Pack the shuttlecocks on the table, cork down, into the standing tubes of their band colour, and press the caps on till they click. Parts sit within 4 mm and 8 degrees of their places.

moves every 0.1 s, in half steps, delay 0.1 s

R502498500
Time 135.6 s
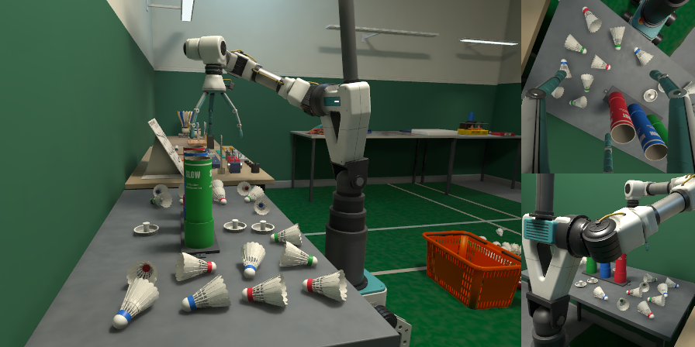C512 R460524549500600500530500405175t500404700i583548700m417548700e475453636

R504500499
Re500500502
R504500497e500494502
Re502486502
Re504480501
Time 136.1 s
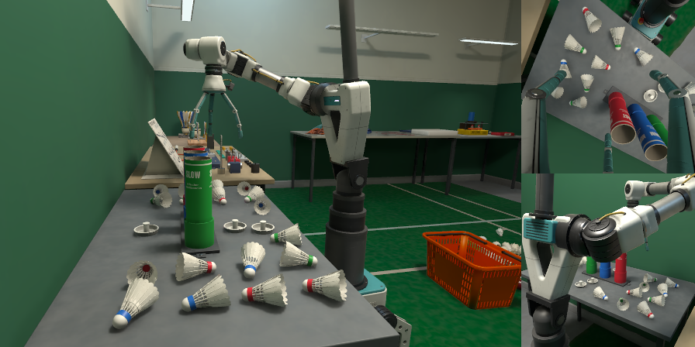C512 R460524549500600500530500405175t500404700i583548700m417548700e476452637

Re504476501
Re504474501
Re506470501
R504500499e504472501
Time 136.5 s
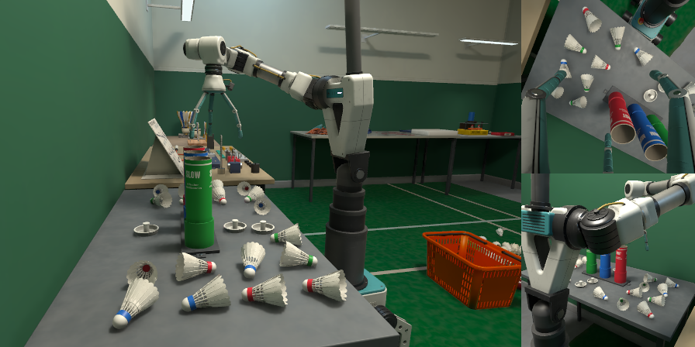C512 R460524549500600500530500405175t500404700i583548700m417548700e476448636

Re504472501
Re504470499
R502496500e504470499
Re502474500
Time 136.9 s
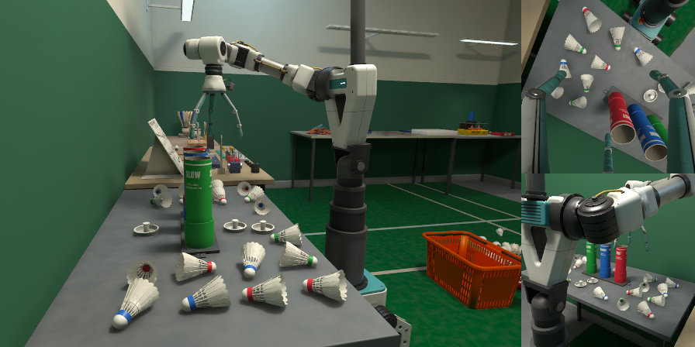C512 R460524549500600500530500405175t500404700i583548700m417548700e477443636

hold
Re500486502
hold
hold
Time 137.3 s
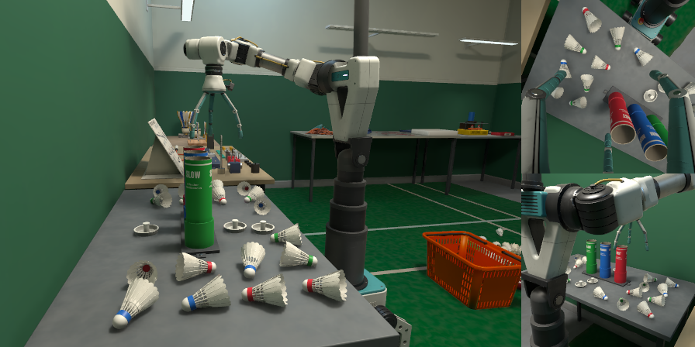C512 R460524549500600500530500405175t500404700i583548700m417548700e477440635

hold
hold
R500494502500498500500
R484490520503488495500t500506500i495497500m505497500
R465488540504474489500t500512500i490494500m510494500
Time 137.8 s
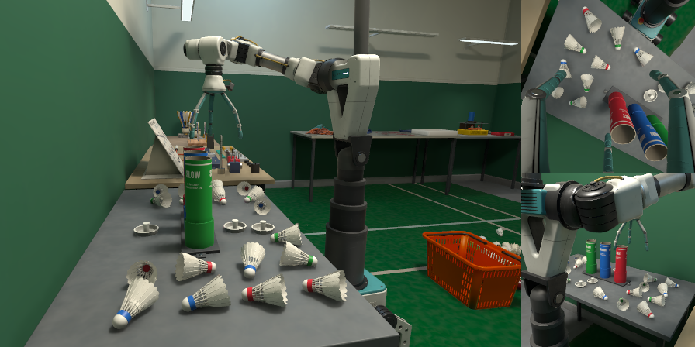C512 R460524549500600500530500405175t500404700i583548700m417548700e478439635

R451504557505464485500t500512500i490494500m510494500
R444528567507456482500t500511500i491495500m509495500
R443550567507454482500t500511500i490495500m510495500
R444564565508452482500t500511500i490495500m510495500
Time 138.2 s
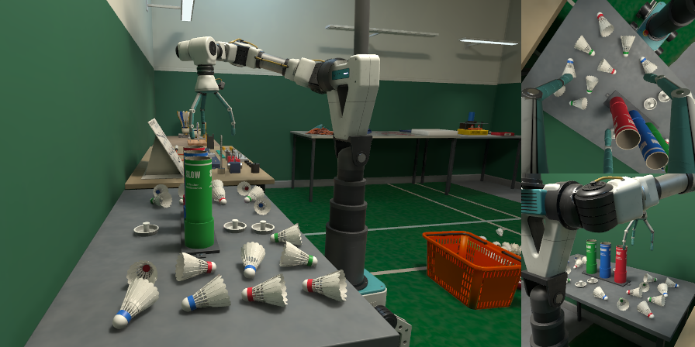C512 R454525556507600503545499411152t500418700i572541700m428541700e477442638

R446572562508452480500t500511500i491495500m509495500
R449576560508452480500t500511500i491494500m509494500
R451578559508452480500t500511500i491494500m509494500
R451578557507452482500t500511500i490494500m510494500
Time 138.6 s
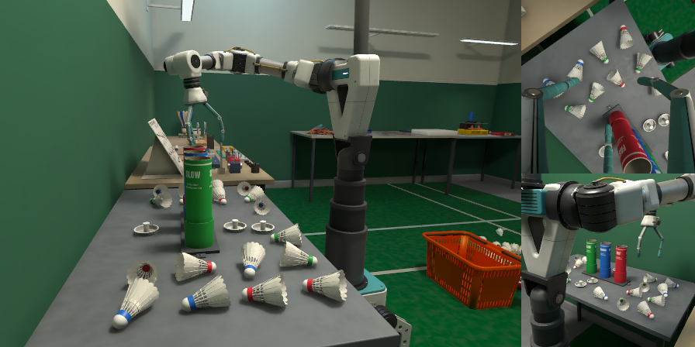C512 R446535567516598510566496425124t500433700i560535700m440535700e475450638

R453578557507452482500t500511500i490495500m510494500
R452580555507452482500t500511500i490494500m510494500
R454584553507452482500t500511500i490494500m510494500
R456586552508452482500t500505500i494496500m506497500
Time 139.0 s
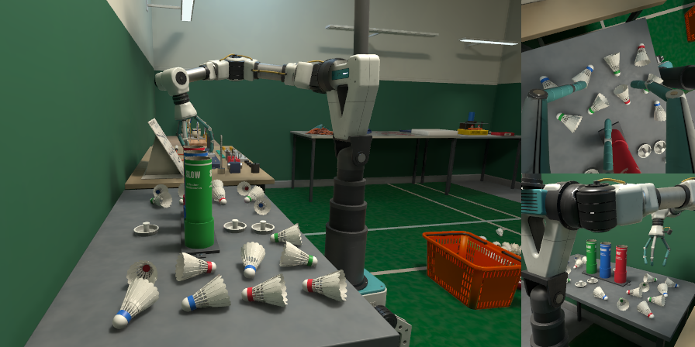C512 R439547577523596518582491443095t500447700i547527700m453527700e473458634

R459588547507452482500t500519497i476486496m524486496
R464590542507452482500t500502500i498499500m502499500
R470588535507458484500
R481580524506468489500
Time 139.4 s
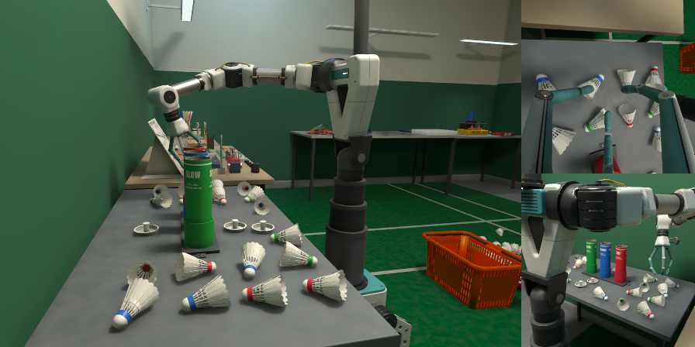C512 R432561585527592527592483465056t500463698i529517698m471517698e471467627

R489556515503480493500
R497530507502488498500
hold
hold
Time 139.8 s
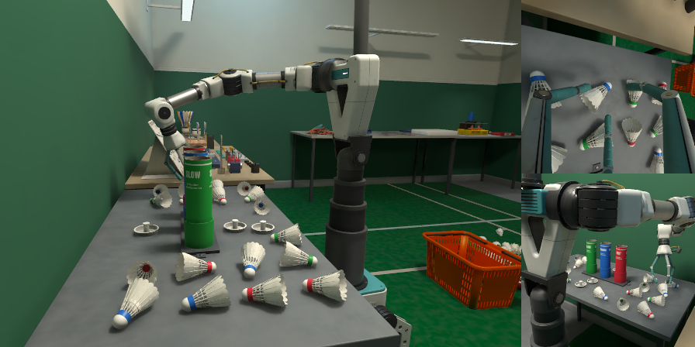C512 R429572589529590533595478478078t500455700i539523700m461523700e470474621

hold
R502498500
R502502500t500503500i497499500m503499500
R500528502500504500500t500506499i493496499m507496499
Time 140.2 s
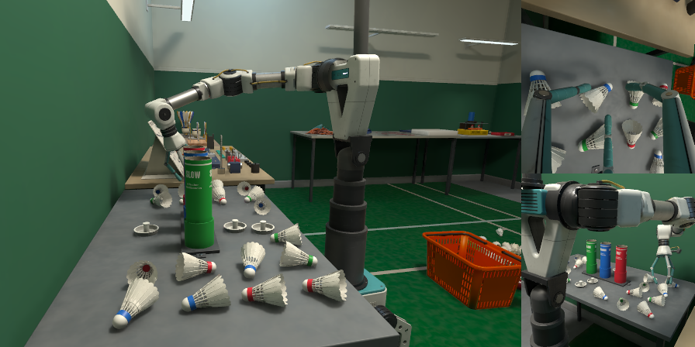C512 R429572589528590534595478479078t500455700i539523700m461523700e470474621

R500556502500506500500t500520496i475486494m525486494
R501572504500508500500t500505499i494497499m506496499
R500570502t500495501i506503501m494503501
R500552502i514508503
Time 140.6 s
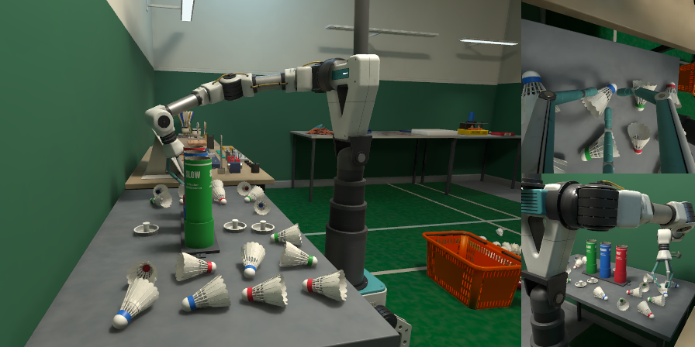C512 R429580589529590533595478476047t500467698i525515697m475514697e471478619

R502534500t500494501
hold
R504508499
hold
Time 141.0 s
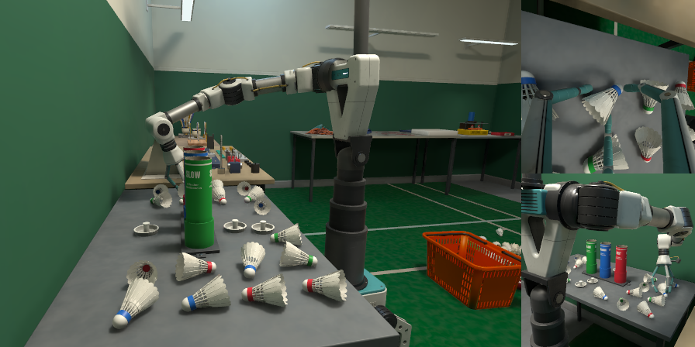C512 R429586589529590533594478475070t500458699i536521699m464520699e471483617

hold
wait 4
R504494499
R506492499
hold
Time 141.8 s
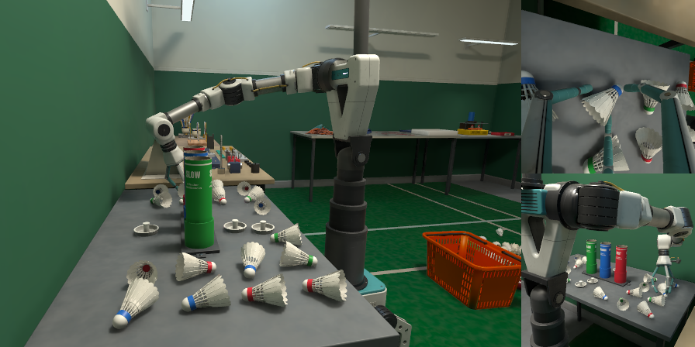C512 R429586590529590533594478475070t500458699i536521699m464520699e471483617

hold
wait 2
Rt500505500i496498500m504498500
Rt500511500i491495500m509495500
Rt500512500i490494500m510494500
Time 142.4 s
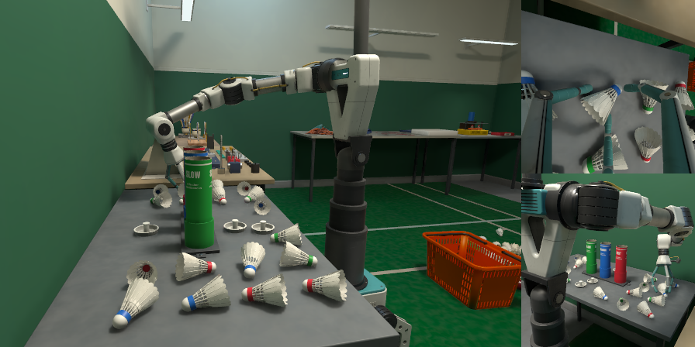C512 R429586589529590533594478475069t500459699i535521699m465520699e471483618

Rt500512500i490494500m510494500
Rt500512500i490494500m510494500
Rt500512500i490494500m510494500
Rt500506500i501500500m505497500
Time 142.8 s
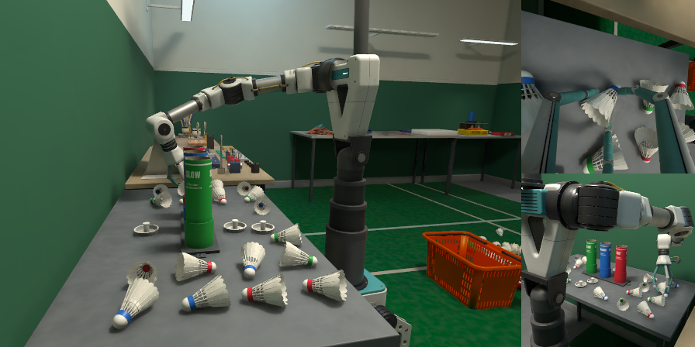C512 R429586589529590533594478475039t500475700i523513699m477513699e471483618

Rt500501498i496497498m503498498
Rt500500498i493496497m503498498
Rt500505498i490495498m506497498
R502490498i493496499
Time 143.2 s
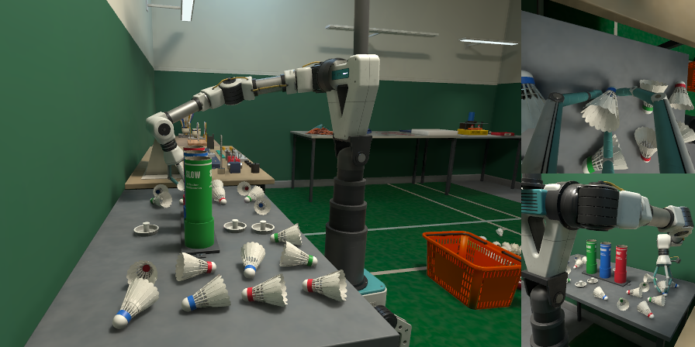C512 R429586589529590533594478475029t500480698i520511698m483510698e471483618

R502474498i497497500
R503450493t500503500i497497500e497468507
R505420487496502503500t500501500i499497500m500499500
R511394475493502506500m499499500
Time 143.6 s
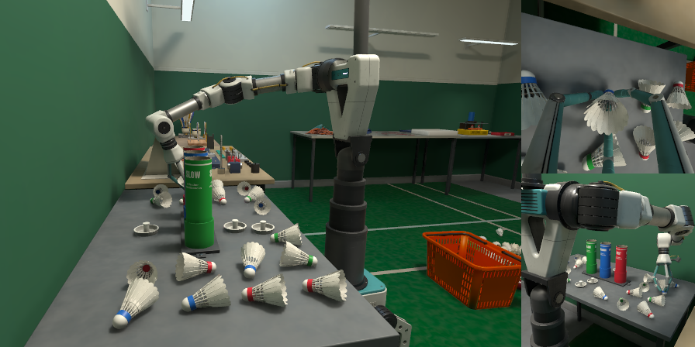C512 R429583589529590533594478476023t500483698i517510699m486509698e471481618

R516372460489500508500
R522362446488500511500t500503500i497497499m501499500
R525358434486500513500
R527360423486500513500
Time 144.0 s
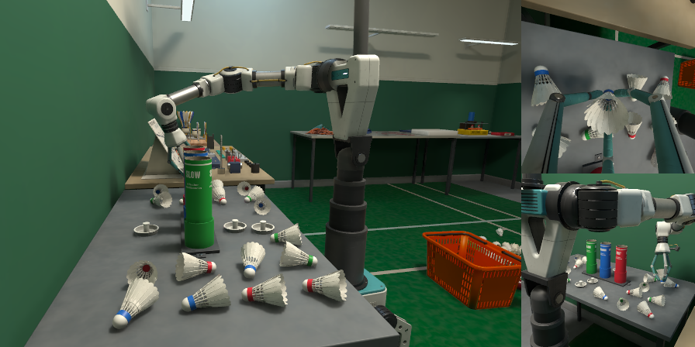C512 R430566584526592528595481476023t500482699i517509699m485508698e471469624

R529364414484500513500
R532370408484500512500
R534376401484500512500
R536380397486500511500e507438474
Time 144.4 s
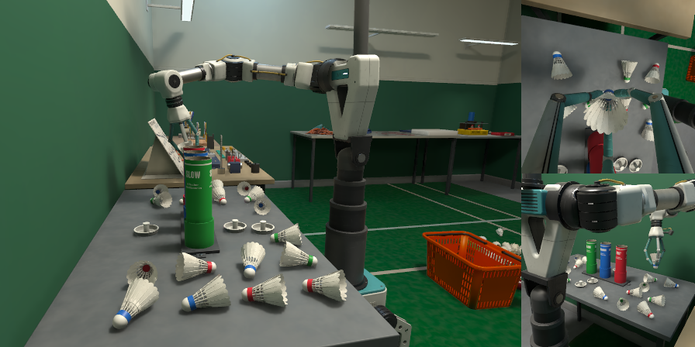C512 R433546571518596521596486478023t500482699i517509699m485508698e472457627

R536386390486500513500
R537392386486500513500
R538400380484500513500
R539410375484500512500
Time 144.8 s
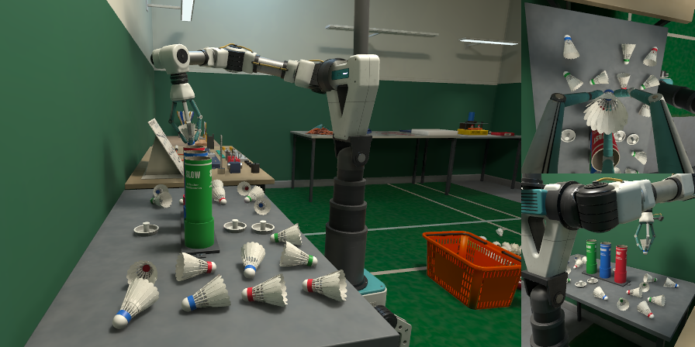C512 R438529554512598514597492479023t500482699i517509699m485508698e473448622

R542422369484500512500
R545436362484500513500
R545452356484500513500
R547470351484500513500
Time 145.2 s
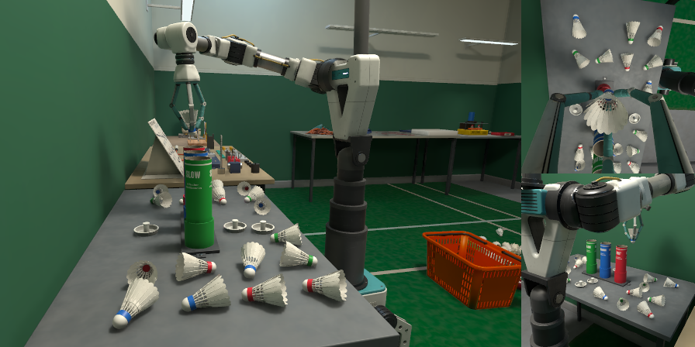C512 R443516534505600506598496479023t500482699i517509699m485508698e474442612

R546488349484500513500
R547508351484500513500t500504499m501498500
R544524358484500513500
R539540373484500513500
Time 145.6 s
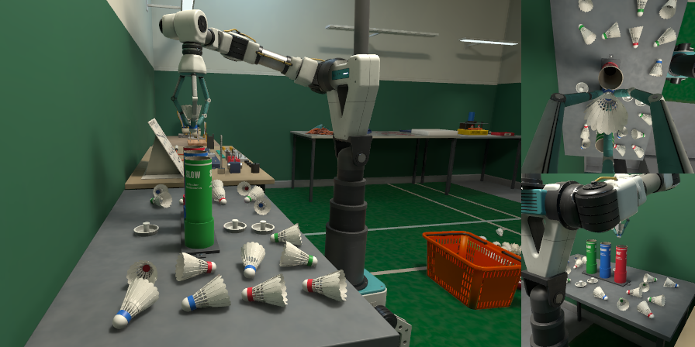C512 R449513511498600498598502479023t500483699i517509699m485508698e475440598

R532554399486500511500
R524562428e505526456
R515560456e502524471
R511546475496500503500e500520482
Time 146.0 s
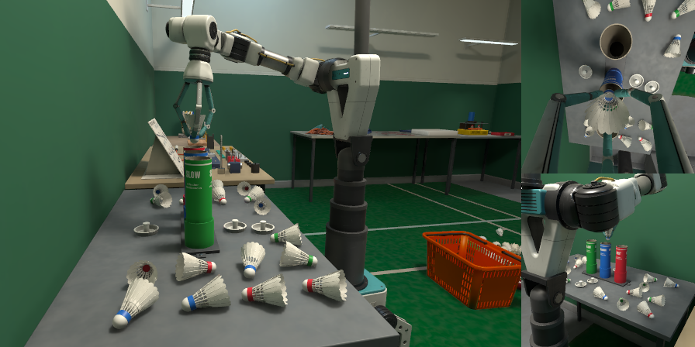C512 R453521493492599491598506479022t500483699i517510699m485507699e476444587

R508528488t500503499i497496499m502500500
hold
hold
hold
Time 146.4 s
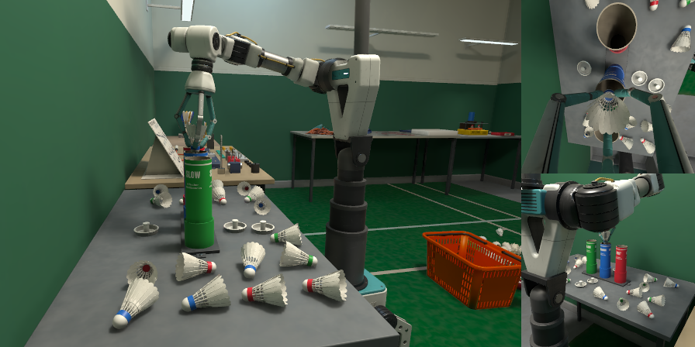C512 R454527490491599490597507479022t500483699i517510699m485508699e477446585

R502498500
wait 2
Ri495496498
R502500498
Rm502499499
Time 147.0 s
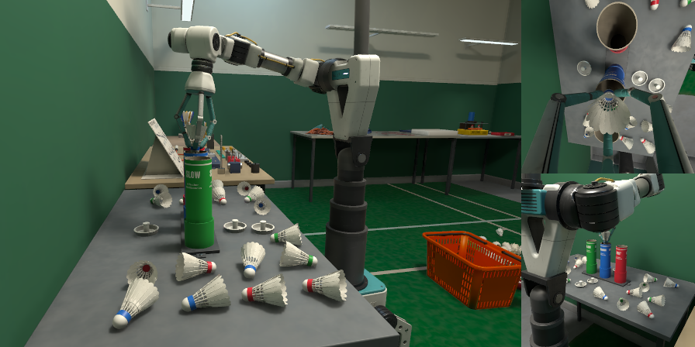C512 R454527490491599490597507479022t500484699i517509699m485508699e476446585

hold
Rm503499499
hold
hold
R502500500505500495500t500502499i497498499m501499499
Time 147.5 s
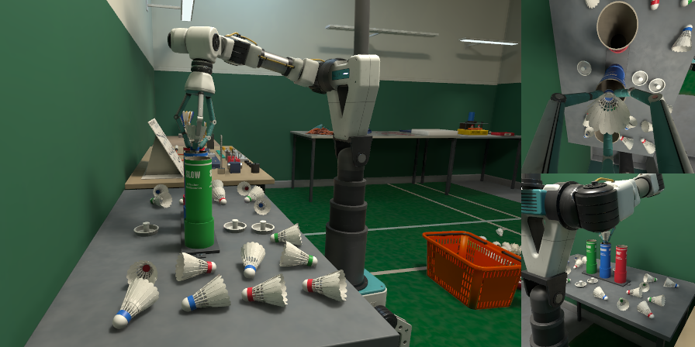C512 R454527490491599490597507479022t500483699i517509699m486508699e476446585

R502502500512500491500t500501500i499500500m500499500
R502504500518500486500t500499500i501500500m499500500
R502502500517500484500t500498500i502501500m498501500
R504500499514500489500t500497500i502501500m498502500
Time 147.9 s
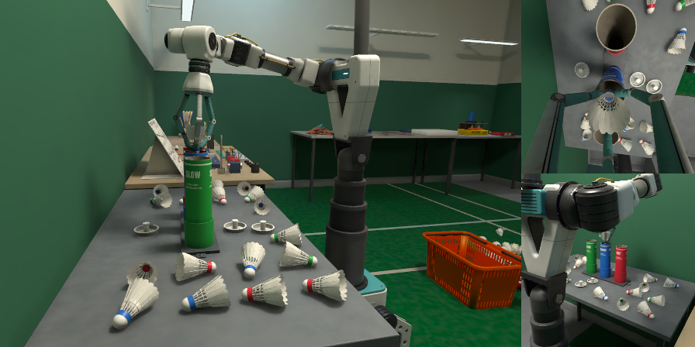C512 R454528490495600494598504479023t500483699i517510699m485508699e477447581

Rt500497500i503501500m497502500
Rt500491500i507504500m493505500
Rt500490500i507504500m491506500
Rt500492501m493505501
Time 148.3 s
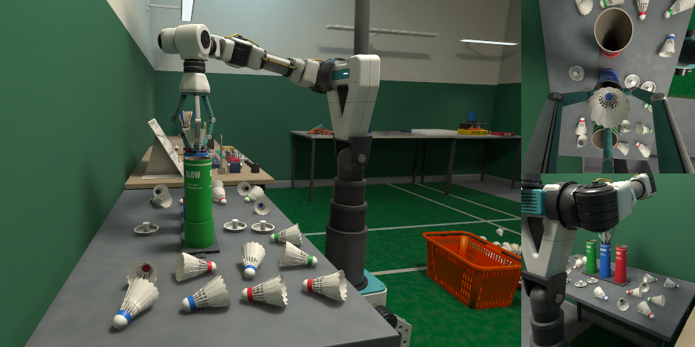C512 R454528491500600500598500479032t500478699i521512699m481510699e479449577

hold
R502498500
hold
hold
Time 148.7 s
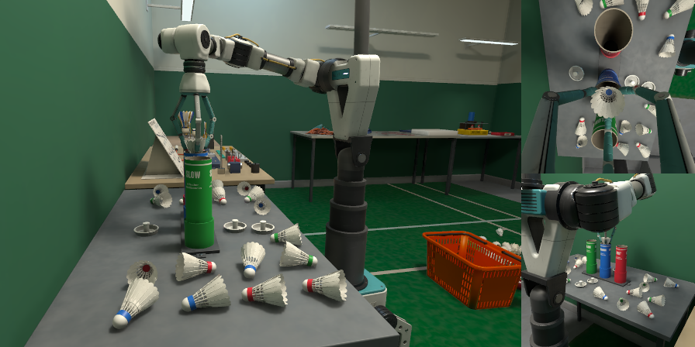C512 R454528491500600500598500479048t500470700i526515699m474515700e479449577

R500498500499500494500
R498500500498500490500
R498500500
hold
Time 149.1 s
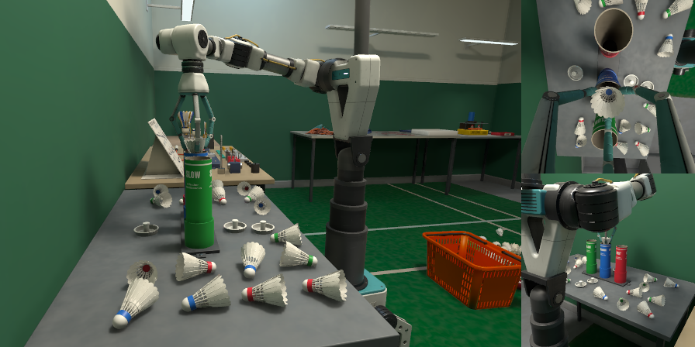C512 R454528491503600500598497479048t500470700i526515699m474515700e478450577

hold
hold
hold
R502498500
Rt500495500i504503500m495503500
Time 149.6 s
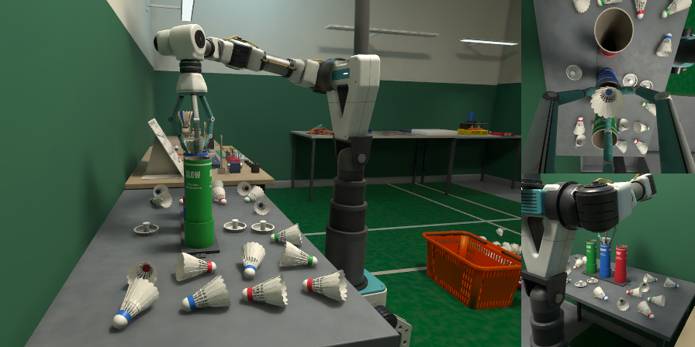C512 R454528491504600499598496479048t500470700i526515699m474515700e478451577

Rt500489500i509506500m490505500
Rt500486500i512507500m487507500
Rm491505500
hold
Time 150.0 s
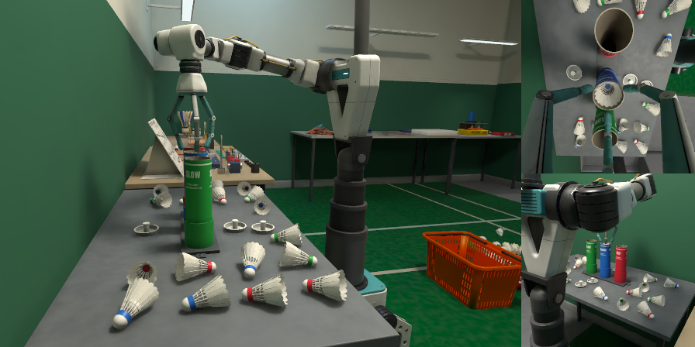C512 R454528491504600499598496479072t500457700i536521699m463521700e478451577

hold
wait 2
R504492499500500502500
R504480499501500506500
R516474509504496507500
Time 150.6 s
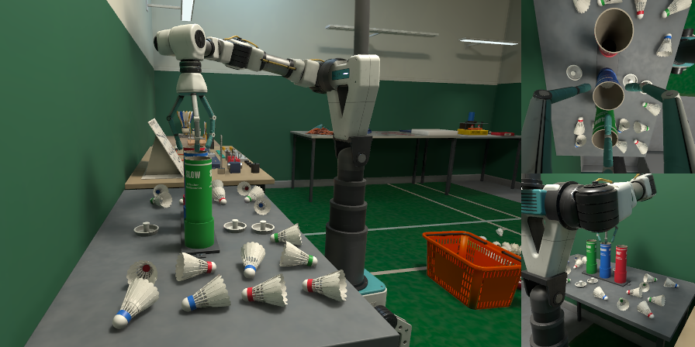C512 R454528491504600499598496479077t500455700i539522699m461522700e478451577

R534474528507488505500
R558484551513480501500
R576498572516472497500
R589516584519466494500
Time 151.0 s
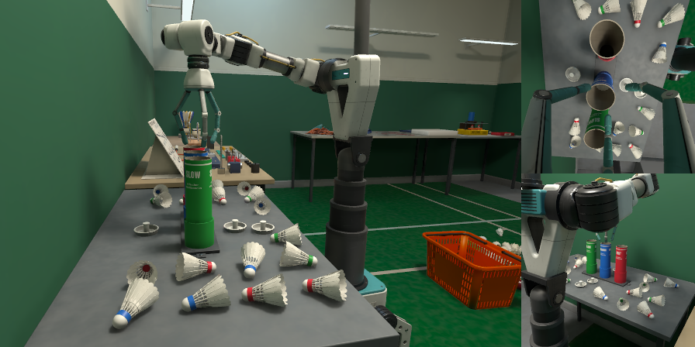C512 R459525496501600503599499485077t500455700i539522699m461522700e478447580

R594536589521462494500
R594554587523462493500
R591566585523462493500
R589576582523462491500
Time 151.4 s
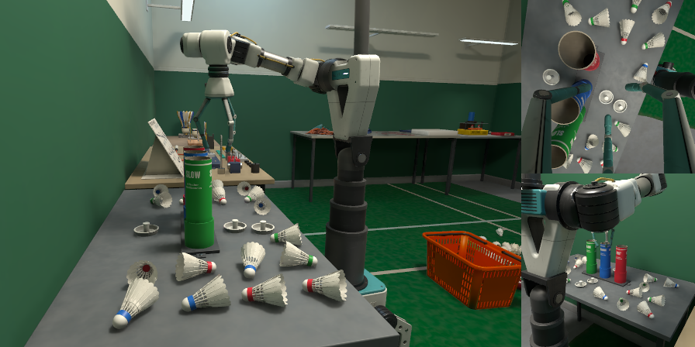C512 R473530510502599514600497505077t500455700i539522699m461522700e476445587

R588582580523460491500
R585586576523460491500
R583590575523460493500
R581594573523462493500
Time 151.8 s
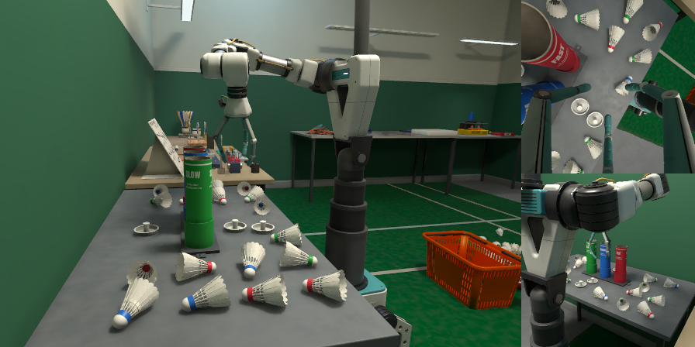C512 R486543523502597526596491525077t500455700i539522699m461522700e474449589

R578598570521462494500e498540482
R575600566521464492500
R567598557519464492500
R555594548517470494500
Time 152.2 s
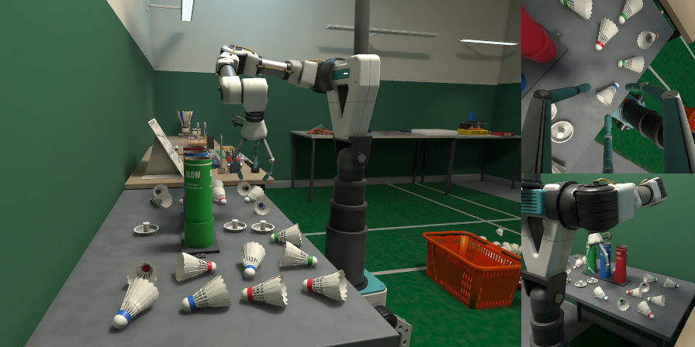C512 R497558534499593537589484542077t500455700i539522699m461522700e474455587

R540586535513476495500
R527568521510484498500
R517542511
hold
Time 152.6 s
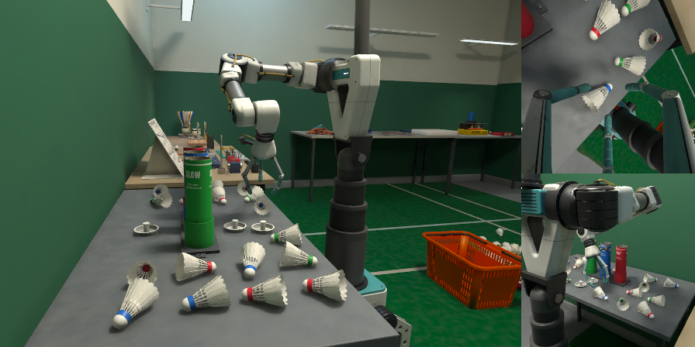C512 R503571540496590543583478552077t500455700i539522699m461522700e475464582

hold
hold
hold
hold
R500528498500502500500t500502500i498499500m502499500
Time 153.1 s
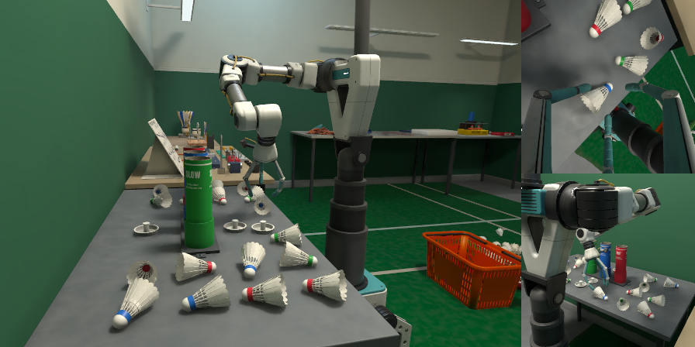C512 R504572541496590544582478553077t500455700i539522699m461522700e475465581

R500554498t500506499i493496499m507496499
R500572500t500502500i498499500m502499500
R500568500500502500500t500503500i496498500m504498500
R500552498t500499501i502501501m498501501
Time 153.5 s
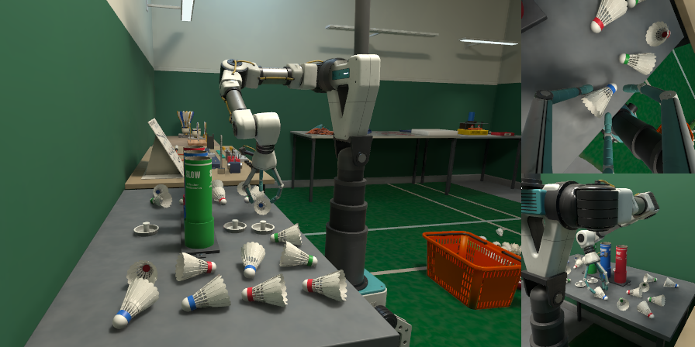C512 R503580541497590544583478552068t500459699i535520699m465520699e475470580

R502534500m499501500
R502518498t500499500
R502508500
hold
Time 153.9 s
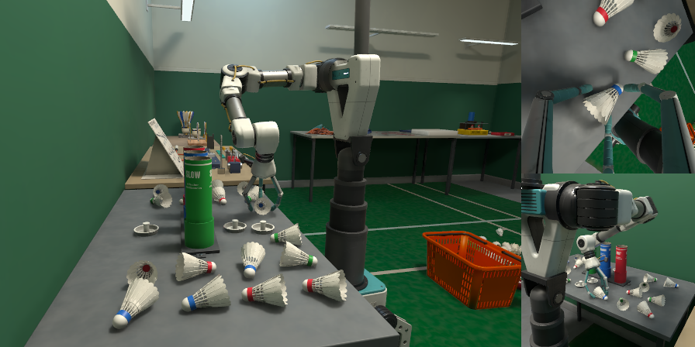C512 R503586541497590544583478551070t500458700i536521700m464521699e476474579

R502500500
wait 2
Rt500506500i495497500m505497500
Rt500512500i490494500m510494500
Rt500512500i489494500m510494500
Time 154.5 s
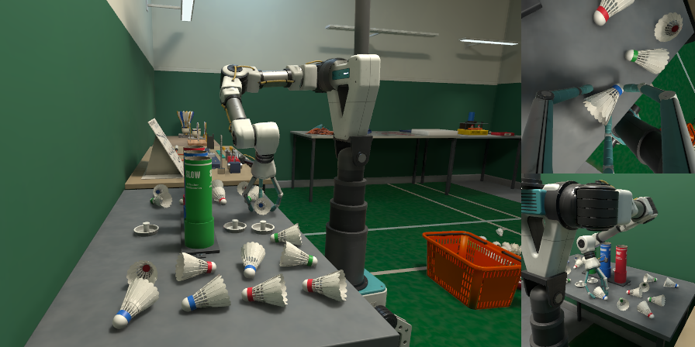C512 R503586541497590544583478551065t500462700i534519700m466520699e476475579

Rt500513500i489494500m510494500
Rt500513500i489494500m510494500
Rt500513500i494497500m510494500
Rt500501499i495497499m503498499
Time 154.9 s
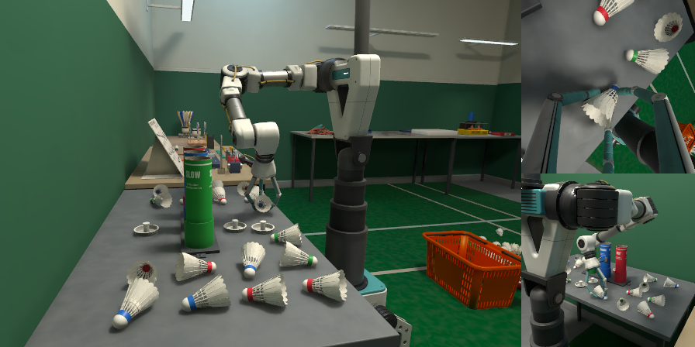C512 R503586541497590544583478551036t500478700i522513700m478513700e476475579

Rt500500498i494496497m504498497
R502492498t500498498i492495497m502500498
R502476498t500507498i491494498m507496498
R499450494498500500500t500508499i494496500
